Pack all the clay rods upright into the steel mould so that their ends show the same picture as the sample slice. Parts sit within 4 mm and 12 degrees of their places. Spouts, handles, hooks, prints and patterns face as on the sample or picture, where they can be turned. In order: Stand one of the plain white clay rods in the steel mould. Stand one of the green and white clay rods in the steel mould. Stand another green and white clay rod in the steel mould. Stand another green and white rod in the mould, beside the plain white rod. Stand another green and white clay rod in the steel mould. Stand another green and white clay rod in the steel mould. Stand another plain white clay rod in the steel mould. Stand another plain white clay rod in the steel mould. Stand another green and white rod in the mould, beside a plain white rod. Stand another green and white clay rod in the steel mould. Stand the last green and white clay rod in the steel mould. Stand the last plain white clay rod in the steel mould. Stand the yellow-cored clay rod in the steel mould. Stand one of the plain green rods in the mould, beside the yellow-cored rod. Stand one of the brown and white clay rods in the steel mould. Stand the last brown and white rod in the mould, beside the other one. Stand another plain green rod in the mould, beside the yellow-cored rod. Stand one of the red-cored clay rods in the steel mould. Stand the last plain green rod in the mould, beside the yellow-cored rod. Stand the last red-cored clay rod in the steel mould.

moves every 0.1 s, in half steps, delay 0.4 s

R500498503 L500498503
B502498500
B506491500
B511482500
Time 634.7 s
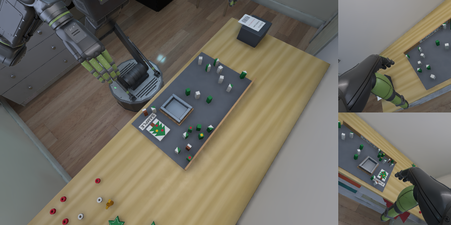C566 R444601332500600500575500434096t515488623i521606624m504606625r487607622l472604602e363595348 L541598407500600500424500565096t515512623i521394624m504394625r487393622l472396602e527588489

B517472501
R494502492 B522464501
B526457501
B530452500
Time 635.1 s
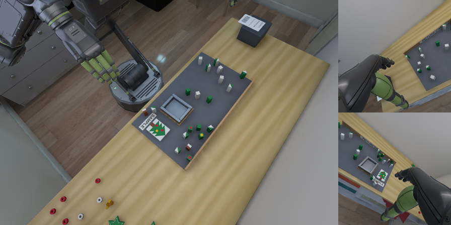C566 R444601328500600500575500434096t515488623i521606624m504606625r487607622l472604602e362595344 L541598402499600499424500565096t515512623i521394624m504394625r487393622l472396602e527588485

B533448500
B534445501
B535443501
B536443501
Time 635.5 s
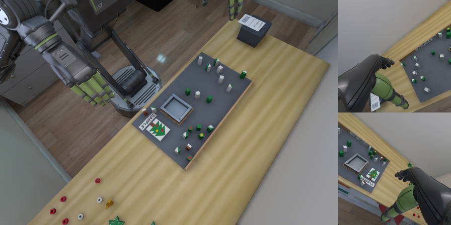C566 R440601304500600500575500434096t515488623i521606624m504606625r487607622l472604602e359595323 L537598379500600500424500565096t515512623i521394624m504394625r487393622l472396602e523588464

B535445501
B533448501
B529452501
B526457501
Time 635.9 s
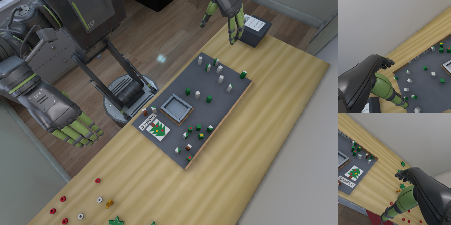C566 R436601279500600500576500434096t515488623i521606624m504606625r487607622l472604602e355595294 L533598354500600500424500565096t515512623i521394624m504394625r487393622l472396602e519588436

B522464501
B518472500
B512481500
B506490500
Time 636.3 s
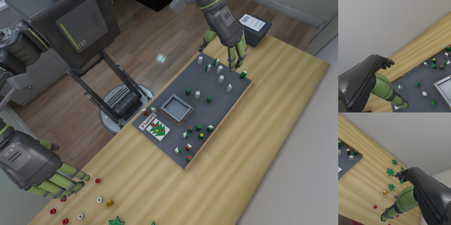C566 R433602254500600501576500435096t515488623i521606624m504606625r487607622l472604602e352595269 L530598329500600500423500564096t515512623i521394624m504394625r487393622l472396602e515588413

hold
hold
hold
hold
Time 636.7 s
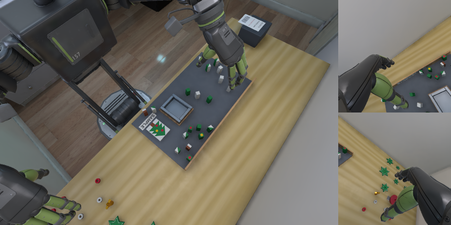C566 R432602243500600501576500435096t515488623i521606624m504606625r487607622l472604602e351595259 L528598318500600500423500564096t515512623i521394624m504394625r487393622l472396602e514588402

hold
hold
hold
hold
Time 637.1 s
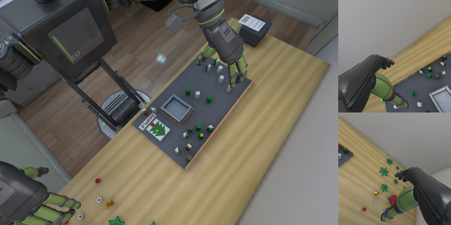C566 R432601244500600500576500435096t515488623i521606624m504606625r487607622l472604602e350595259 L528598319500600500423500564096t515512623i521394624m504394625r487393622l472396602e514588402

hold
L499498504
Lm500501500
Li498500500m500515500r500508501l500501501
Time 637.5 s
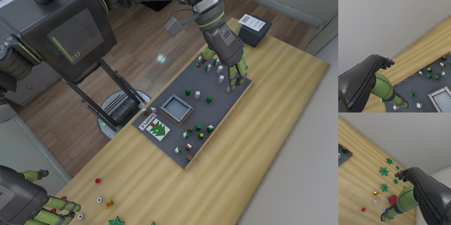C566 R432602244500600501576500435096t515488623i521606624m504606625r487607622l472604602e350595259 L528598319500600500423500564096t515512623i521394624m504394625r487393622l472396602e514588402

Li496500500m500547485r500538496l502520507
L500498503i495500500m501554465r502562471l505552498
Lm502540454r502552451l507562471
Li498500500m502516466r503525452l505539452
Lr501504474l502512463
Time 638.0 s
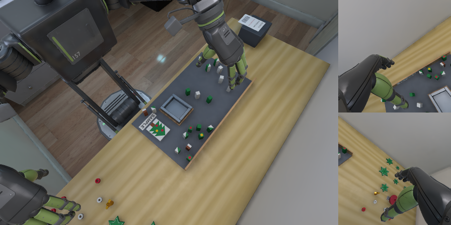C566 R432601244500600500576500435096t515488623i521606624m504606625r487607622l472604602e350595259 L528598319500600500423500564096t515512623i520394624m504405625r487399622l472397603e514588402

Lm501501494l500499483
Lr500500498l501500498
L502498507500502500500t500489501i500511501r500500499l500500498
L502496513500504500500
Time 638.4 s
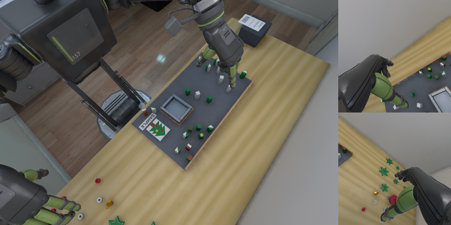C566 R432601244500600500576500435096t515488623i521606624m504606625r487607622l472604602e350595259 L528598319500600500423500564072t515512623i515395624m506456576r490460569l479462565e514588402

L506492527500510500500t500486501i500514501
L512486545500514500500t500488500i500513500
L517482563500516500500t500487500i500513500
L521478579500518500500t500488500i500512500
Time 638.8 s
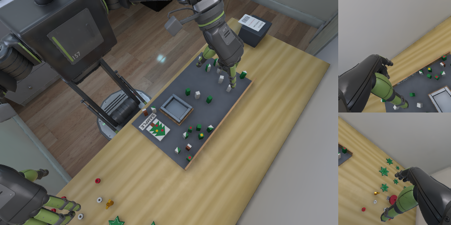C566 R432602244500600501576500435096t515488623i521606624m504606625r487607622l472604602e350595259 L528598320500600500424500565058t515503624i515404625m507456574r490460567l478461560e514588402

L524476588500518500500t500489500i500512500
L525474590500518500500t500490500i500512500
L524474588500518500500t500491500i500511500
L524474588500516500500t500491500i500505500
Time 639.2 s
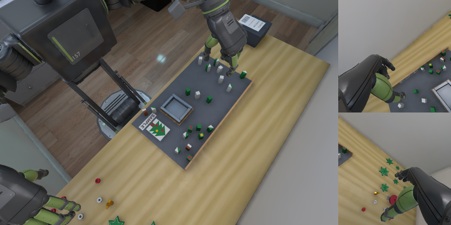C566 R432601244500600501576500435096t515488623i521606624m504606625r487607622l472604602e350595259 L531595330500600500431500573038t515490624i515418625m507456574r490460566l478461560e516589413

L523474586500516500500t500498500i500501500
L523474589500518500500t501491498i501511497m500500499r500500498l501499499
L523474589502518501500t500496500i500502500m499500500r500500499l501500500e488494556
L524474588502516501500t501490498i501508498m500500499r500500499l500500499
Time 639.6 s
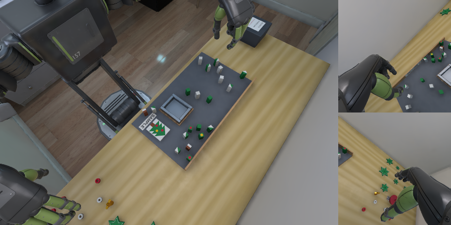C566 R432601244500600500576500435096t515488623i521606624m504606625r487607622l472604602e350595259 L537590348500600500442500581018t515478625i515433625m507456574r490460566l478461560e516591428

L521476579500516500500t499500500i499496501m500500501r500500501l500500501
L516480564500518500500t500494498i500506498m500500499r500500499l500500499
L512486545500516500500t499504501i499496501m500500501r500500501l501500500
L508492528500514500500
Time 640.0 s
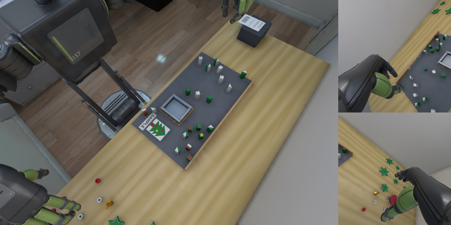C566 R432602244500600500576500435096t515488623i521606624m504606625r487607622l472604602e351596259 L542585367500600500453500588008t516471624i516438625m506456573r490460565l479461559e514590440

L502494515500510500500l500500501
hold
hold
hold
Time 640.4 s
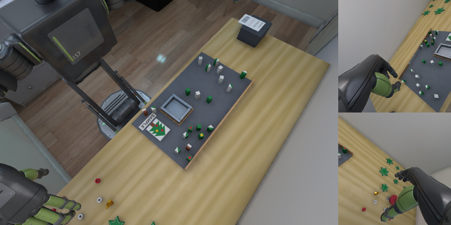C566 R432601244500600500576500435096t515488623i521606624m504606625r487607622l472604602e351596259 L546581380500600500464500593006t515468623i516439624m506456574r490460566l479461559e512589444

hold
hold
L496496502
hold
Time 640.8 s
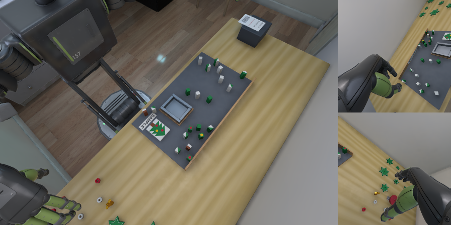C566 R432601244500600500576500435096t515488623i521606624m504606625r487607622l472604602e351596259 L546581381500600500467500594010t515471624i515436625m507456574r490460566l479461560e512589444

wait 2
L500506500500496500500
L501516498500494500500
L501532496500494500500
L501550496500494500500
L505570494500492500500
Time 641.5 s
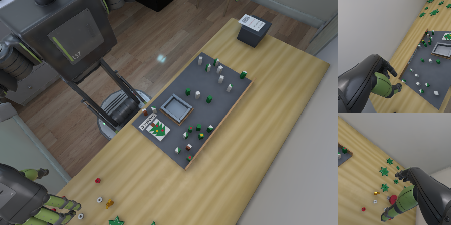C566 R432601244500600500576500435096t515488623i521606624m504606625r487607622l472604602e351596259 L546581381500600500467500594010t515471624i515436625m507456574r490460566l479461560e512589444

L508586491500492500500
L509594489500492500500
L509598489498494499500
L508600491498494499500e481526537
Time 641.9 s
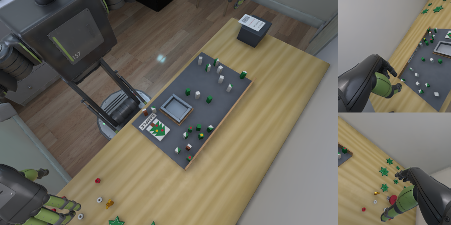C566 R432601244500600500576500435096t515488623i521606624m504606625r487607622l472604602e351596259 L547592379500600500461500592010t515471624i515436625m507456574r490460566l479461560e511595449

L506602490500492500500e482518532
L506602490500492500500e487520521
L508600488500494500500
L508594491498494499500
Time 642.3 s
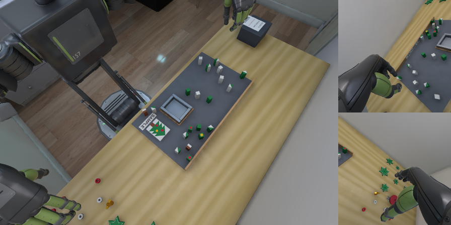C566 R432601244500600500576500435096t515488623i521606624m504606625r487607622l472604602e351596259 L549611377500600500457500590010t515471624i515436625m507456574r490460566l479461560e508602456

L507588492498492499500
L505572494498492499500
L504554495500494500500
L501534498500494500500
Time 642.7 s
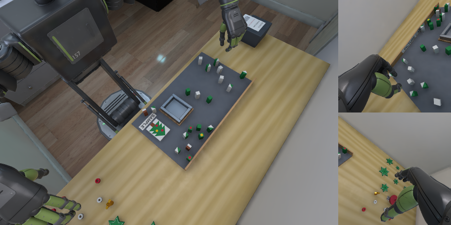C566 R432601244500600500576500435096t515488623i521606624m504606625r487607622l472604602e350595259 L551633374500600500452500588010t515471624i515436625m507456574r490460566l479461560e506607460

L500518500500494500500
L499508502
L497500500498498499500
hold
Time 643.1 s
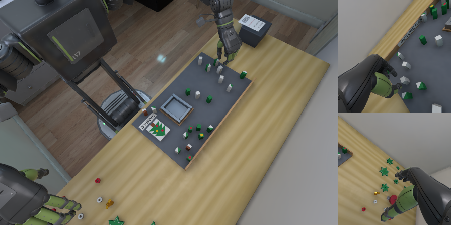C566 R432601244500600500576500435096t515488623i521606624m504606625r487607622l472604602e350595259 L553648373500600500448500585010t515471624i515436625m507456574r490460566l479461560e505610460

hold
L500502497501500498500
L499506492
L499512492
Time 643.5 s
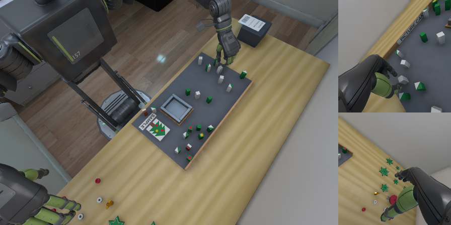C566 R432601244500600500576500435096t515488623i521606624m504606625r487607622l472604602e350595259 L553650373501600499445501584010t515471624i515436625m507456574r490460566l479461560e505610461

L500516497502500501500
L499516502
L499512502
hold
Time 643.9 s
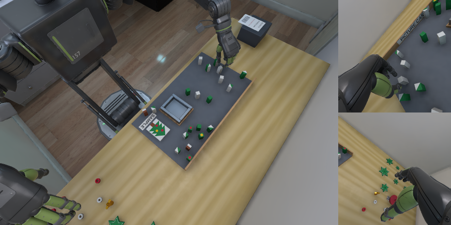C566 R432601244500600500576500435096t515488623i521606624m504606625r487607622l472604602e351595259 L553652372501600500445501584010t515471624i515436625m507456574r490460566l479461560e505611460

hold
L497498500
hold
Lt500495500i500503500
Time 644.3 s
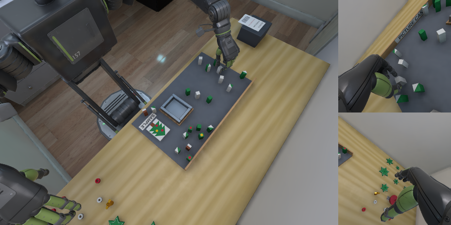C566 R432601244500600500576500435096t515488623i521606624m504606625r487607622l472604602e351595259 L553655372500600500445500584010t515471624i515436625m507456574r490460566l479461560e505612459

L499502502
L499504502t500495500i500504500
Lt500496500i500504500
Lt500498499i500502499r500500499l500500499
L498496499t500497499i500503499m500500497r500500497l500500498
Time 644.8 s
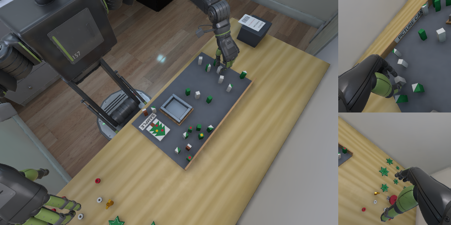C566 R432601244500600500576500435096t515488623i521606624m504606625r487607622l472604602e350595259 L553655371500600500445500584006t515468624i515438625m507456574r490460566l479461560e505612459

L498492499t501495499i501505499l501500497
L499486502498498499500m500500497r500500497
L496480499498494499500m500500497l501499498
L488468489500492500500
